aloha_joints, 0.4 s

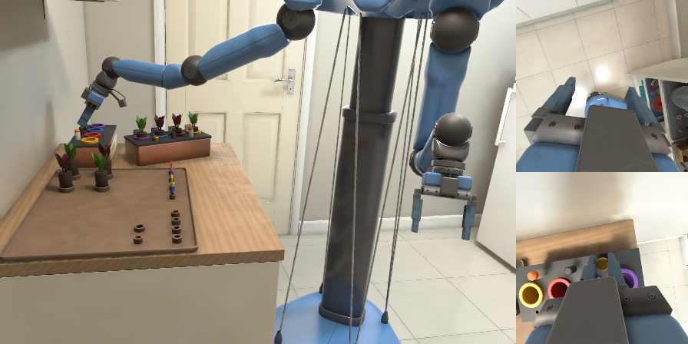R joints 85 56 38 16 -67 -33, 204 -944 108, 29 -41 -86, -81 -59 1, 23. L joints 10 -10 136 0 -104 0, 409 274 77, 37 7 -93, 17 -99 0, 94. Torso joints 687. Base. Camera 1378 248 495, -87 -37 -33, -41 91 5
[0.168, -0.179, 2.375, -0.007, -1.813, 0.001, 1.00, 1.478, 0.974, 0.656, 0.277, -1.176, -0.583, 0.24, 0.687, 0.000, 0.000, 0.000]

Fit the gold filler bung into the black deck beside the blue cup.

[0.149, -0.176, 2.378, -0.019, -1.819, 0.014, 1.00, 1.477, 1.038, 0.440, 0.295, -1.038, -0.627, 0.15, 0.687, 0.000, 0.000, 0.000]
